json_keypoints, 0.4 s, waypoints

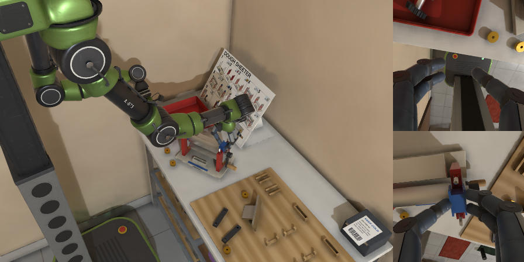R 576 -167 147, 1 -3 -100, 41 -91 3, 18, tips 0 -18 145, 12 17 146, -12 17 146. L 378 121 133, 0 0 -100, 0 -100 0, 37, tips 0 28 146, 12 -27 147, -12 -26 147. Base. Camera -94 -996 1223, 39 61 -69, 84 -55 0
{"right": {"points": [574.4, -163.9, 267.4, 567.9, -150.2, 146.9, 583.2, -184.6, 148.0], "thumb": [0.0, -18.0, 144.6], "index": [11.5, 16.7, 146.3], "middle": [-11.5, 17.0, 146.2]}, "left": {"points": [378.7, 120.7, 252.8, 378.3, 92.2, 132.7, 378.3, 149.7, 132.8], "thumb": [0.0, 28.0, 145.6], "index": [11.5, -26.7, 146.5], "middle": [-11.5, -26.4, 146.6]}, "base": [0.0, 0.0, 0.000]}

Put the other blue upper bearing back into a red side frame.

{"right": {"points": [573.9, -164.1, 248.2, 570.4, -157.1, 127.9, 579.8, -178.1, 128.6], "thumb": [0.0, -11.5, 142.6], "index": [11.5, 10.7, 144.3], "middle": [-11.5, 11.5, 144.2]}, "left": {"points": [378.7, 120.7, 252.7, 378.2, 91.9, 132.7, 378.3, 150.0, 132.8], "thumb": [0.0, 28.3, 145.6], "index": [11.5, -27.4, 146.4], "middle": [-11.5, -26.3, 147.2]}}
